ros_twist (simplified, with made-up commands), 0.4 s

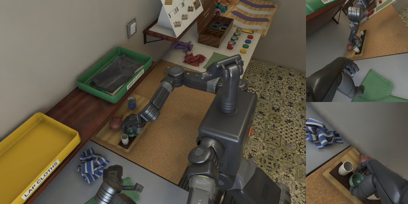R 482 115 53, 3 1 -100, 99 16 4, 42, tips 15 19 124, 21 75 125, 4 77 126, -13 70 121, -27 72 109. L 349 393 124, 6 -8 -99, -56 82 -10, 46, tips 15 -16 124, 21 -77 125, 4 -78 125, -13 -78 122, -28 -80 109. Base. Camera 13 690 1047, 35 -60 -72, -87 -49 0

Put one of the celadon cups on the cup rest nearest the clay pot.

right_twist: {linear: {x: 0.000, y: 0.000, z: 0.000}, angular: {x: 0.00, y: 0.00, z: 0.00}}
right_gripper: {position: 0.046}
right_thumb: {thumb_x: 0.001, thumb_y: -0.017, thumb_z: 0.002}
right_index: {index_x: 0.001, index_y: 0.011, index_z: 0.001}
right_middle: {middle_x: -0.001, middle_y: 0.013, middle_z: 0.003}
right_ring: {ring_x: 0.000, ring_y: 0.004, ring_z: 0.000}
right_little: {little_x: 0.000, little_y: 0.004, little_z: 0.000}
left_twist: {linear: {x: 0.000, y: 0.000, z: 0.000}, angular: {x: 0.00, y: 0.00, z: 0.00}}
left_gripper: {position: 0.046}
left_thumb: {thumb_x: 0.000, thumb_y: 0.000, thumb_z: 0.000}
left_index: {index_x: 0.000, index_y: 0.000, index_z: 0.000}
left_middle: {middle_x: 0.000, middle_y: 0.000, middle_z: 0.000}
left_ring: {ring_x: 0.000, ring_y: 0.000, ring_z: 0.000}
left_little: {little_x: 0.000, little_y: 0.000, little_z: 0.000}
cmd_vel: {linear: {x: 0.000, y: 0.000}, angular: {z: 0.000}}
